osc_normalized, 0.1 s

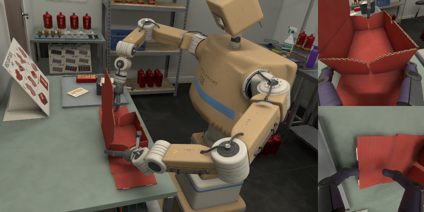R 449 -276 17, 20 19 -96, -4 98 19, 49, tips 0 -34 130, 0 32 131. L 443 71 24, 3 -87 -50, -99 2 -10, 126, tips 0 81 141, 0 -89 136. Base. Camera 640 884 685, -31 -83 -47, -95 30 10

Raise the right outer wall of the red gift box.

[-0.003, 0.006, 0.022, 0.036, 0.004, 0.004, 0.25, 0.000, 0.000, 0.000, 0.000, 0.000, 0.000, 0.000, 0.000, 0.000, 0.000, 0.000, 0.000, -1.00, 0.000, 0.000, 0.000, 0.000, 0.000, 0.000, 0.000, 0.000, 0.000]
